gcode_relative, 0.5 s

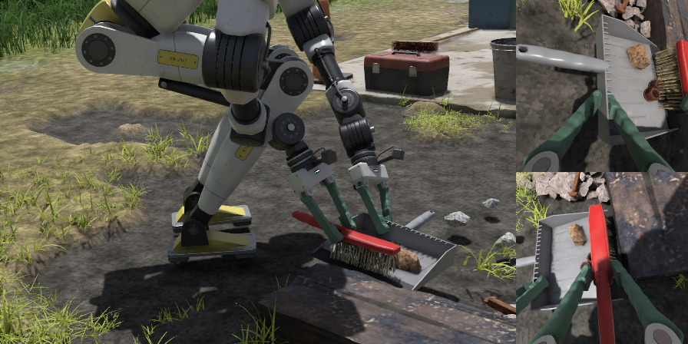R 292 -346 140, 42 -32 -85, -72 -69 -10, 35. L 422 -225 83, 13 -62 -77, -77 -55 31, 2. Camera 30 -1643 724, 6 95 -32, 99 -9 -6

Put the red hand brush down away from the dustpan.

T1 G91 G1 X-14.3 Y-25.3 Z44.8 A0.1 B-0.2 C0.4 S25.8
T2 G91 G1 X0.0 Y0.1 Z0.0 A0.0 B0.0 C0.0 S0.0
